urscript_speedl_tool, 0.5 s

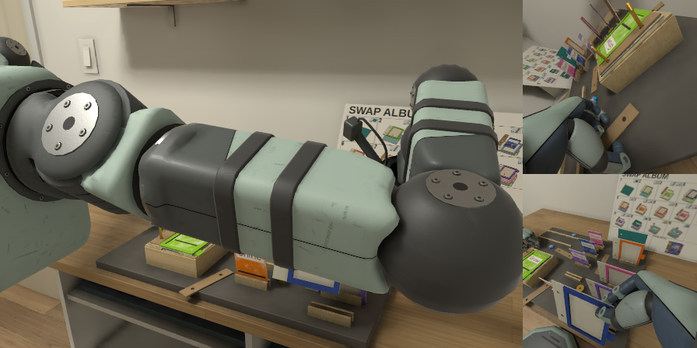R 107 297 594, -70 71 6, 44 36 82, 0, tips 13 32 104, 18 41 105, 4 43 104, -10 41 102. L -227 454 930, 0 100 0, -98 0 19, 20, tips 13 -17 91, 14 -62 91, 6 -37 62, -8 -33 56. Base. Camera 470, -1 33 94, 100 3 0

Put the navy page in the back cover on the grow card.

speedl(in_tool([0.162, 0.057, 0.101, 0.48, -0.04, 0.44]), a=5) # right
rq_move(255) # right
set_thumb([0.000, 0.000, 0.000]) # right
set_index([0.000, 0.000, 0.000]) # right
set_middle([0.000, 0.000, 0.000]) # right
set_ring([0.000, 0.000, 0.000]) # right
speedl(in_tool([0.000, 0.000, 0.000, 0.00, 0.00, 0.00]), a=5) # left
rq_move(192) # left
set_thumb([0.000, 0.000, 0.000]) # left
set_index([-0.002, 0.001, 0.000]) # left
set_middle([0.000, 0.000, 0.000]) # left
set_ring([0.000, 0.000, 0.000]) # left
set_base([0.000, 0.000, 0.000])
